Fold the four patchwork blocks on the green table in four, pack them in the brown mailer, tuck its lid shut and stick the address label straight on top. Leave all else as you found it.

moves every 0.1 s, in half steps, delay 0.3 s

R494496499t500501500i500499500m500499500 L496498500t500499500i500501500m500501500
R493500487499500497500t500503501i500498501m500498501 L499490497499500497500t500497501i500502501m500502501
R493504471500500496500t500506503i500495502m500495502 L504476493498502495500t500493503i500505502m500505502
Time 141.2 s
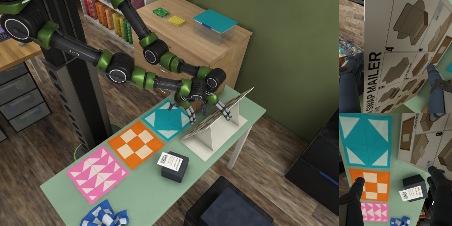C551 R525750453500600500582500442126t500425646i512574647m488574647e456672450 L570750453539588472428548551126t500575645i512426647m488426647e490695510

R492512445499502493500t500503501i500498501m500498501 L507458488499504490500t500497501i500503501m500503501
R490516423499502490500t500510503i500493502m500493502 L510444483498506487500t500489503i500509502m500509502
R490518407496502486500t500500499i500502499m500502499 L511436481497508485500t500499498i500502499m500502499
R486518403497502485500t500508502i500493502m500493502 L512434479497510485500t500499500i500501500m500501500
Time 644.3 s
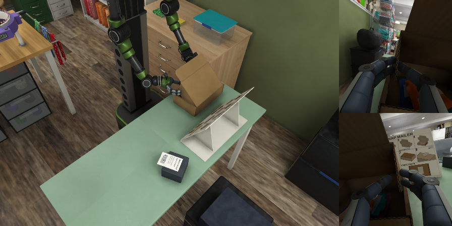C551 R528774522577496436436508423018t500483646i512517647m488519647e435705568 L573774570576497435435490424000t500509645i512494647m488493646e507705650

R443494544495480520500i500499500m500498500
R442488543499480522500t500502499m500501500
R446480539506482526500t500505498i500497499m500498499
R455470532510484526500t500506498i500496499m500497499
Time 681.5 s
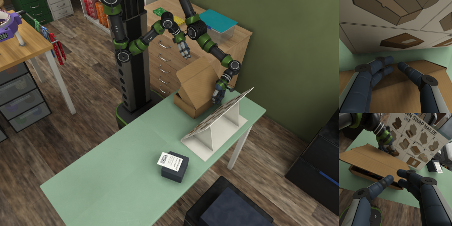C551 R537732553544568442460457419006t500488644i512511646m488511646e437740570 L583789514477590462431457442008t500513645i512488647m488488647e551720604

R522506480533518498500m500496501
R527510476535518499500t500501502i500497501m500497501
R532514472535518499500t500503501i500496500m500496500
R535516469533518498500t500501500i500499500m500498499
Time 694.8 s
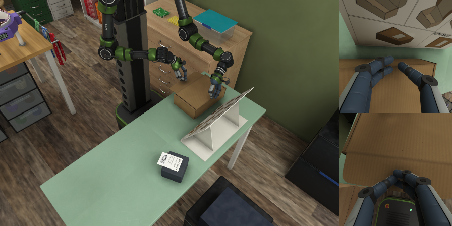C551 R535781557551579466445500416000t500495645i512504646m488503646e412738572 L578779515491591459431465437008t500513645i512488647m488488646e539730614

R500524500492494486500
R501522498490494485500
R501522498489494482500
R501520498490494481500
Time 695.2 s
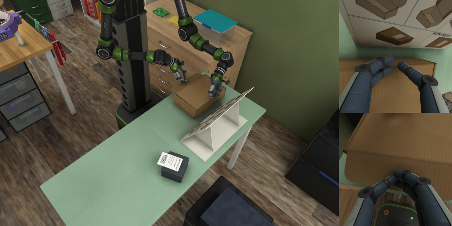C551 R535784557558573465448500415000t500495645i512504646m488503646e409737572 L578779515491591459431465437008t500513645i512488647m488488646e539730614

R502520497490494481500
R502518497490494481500 Lm500473506
R503520495488496480500
R505518496488496480500
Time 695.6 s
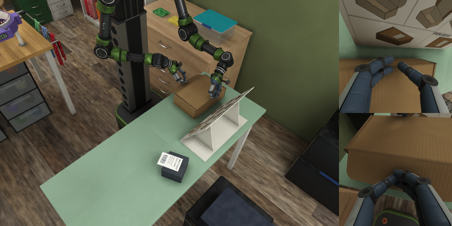C551 R535786557566566463451500413000t500495645i512504646m488503646e406737573 L578779515491591459431465437008t500513645i512488647m488488647e539730614

R506518494488496480500
R506516494490494481500
R507516492490494481500t500501499m500500501
R507514492490494481500
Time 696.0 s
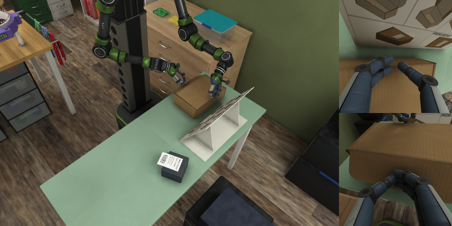C551 R536788556574556461453500412000t500495645i512504646m488502645e404736573 L578779515491591459431465437008t500513645i512488647m488488647e539730614

R508514490489496482500i500498499m500500501
R508512490491496483500
R509508491493498487500m500501500
R508506493496498491500
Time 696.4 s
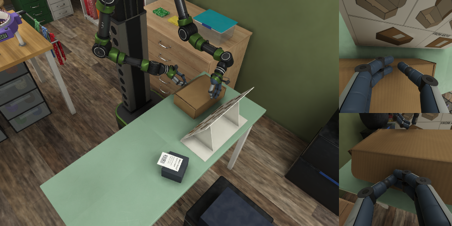C551 R536790555580545461456500410000t500494645i512504646m488502645e404736574 L578779515491591459431465437008t500513645i512488647m488487647e539730614

hold
Lm500474505
hold
Rt500501499m500502502
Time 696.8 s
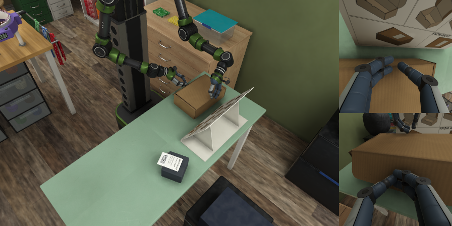C551 R536791554584539461458500409000t500494645i512503646m488501644e404736574 L578779515491591459431465437008t500513645i512488647m488487647e539730614

Lm500475505
hold
Ri500499500 L500516504
Rm500503502 L500518504
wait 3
L500518504
hold
Rt500501500 Lm500475505
hold
L500518504
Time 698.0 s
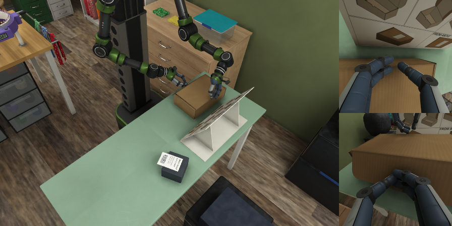C551 R536791554584538461458500409000t500493645i512503646m488501644e404736575 L578779515491591459430465437008t500513645i512488647m488488646e539730614

Rt500501499 Lm500475506
hold
R506502497499500497500m500504501
R507502495497498494500m500504502 L500518504
R511502492495496488500
R512502491493494484500
R514498487492496482500
R515494485492496482500
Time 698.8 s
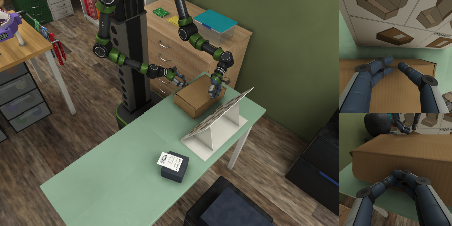C551 R537791554585536461458500409000t500493644i512503646m488501644e405736575 L578779515491591459430465437008t500513645i512488647m488488646e539730614

R515490485492498482500
R515488485492500482500t500501500
R514488487493500484500m500506503
R514486487494502485500
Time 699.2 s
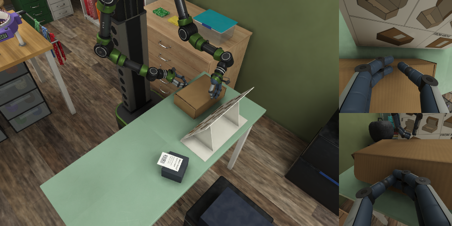C551 R537791553588528462461500408000t500493644i512503646m488499643e406737575 L579779515492591459430465437008t500513645i512488647m488488646e539730614

R513486489495502488500t500501499
R513484489
R512484491497500494500m500507503
R510482490t500501500
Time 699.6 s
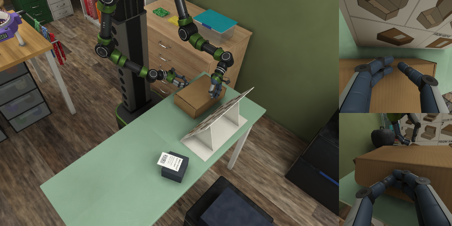C551 R538789552590519462461500408000t500492645i512503646m488499643e408737576 L579779515492591459430465437008t500513645i512488647m488488646e539730614

R510482490496500495500
R509482491
R509484491497500496500t500500499
R509484491 Lm500475506
